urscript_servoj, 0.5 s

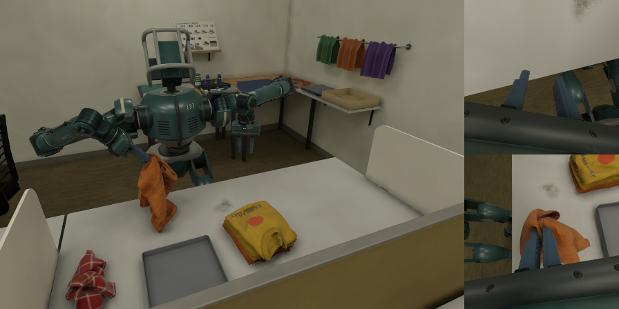R joints 90 58 -64 102 128 -86 -45, 419 -163 268, -8 68 -73, 99 11 0, 6. L joints 133 60 -115 126 -66 90 33, 339 235 189, -1 1 -100, -47 -88 0, 36. Torso joints 259. Base. Camera 1300 -179 706, -83 31 -46, 35 94 0
servoj([1.5645, 1.0128, -1.1182, 1.7806, 2.2299, -1.4934, -0.7878]) # right
rq_move(241) # right
servoj([2.3207, 1.0445, -2.0052, 2.2005, -1.1440, 1.5642, 0.5818]) # left
rq_move(171) # left
set_torso([0.259])
set_base([0.000, 0.000, 0.0000])

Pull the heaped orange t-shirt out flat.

servoj([1.6368, 0.9314, -1.0658, 1.7378, 2.3239, -1.4520, -0.6870]) # right
rq_move(238) # right
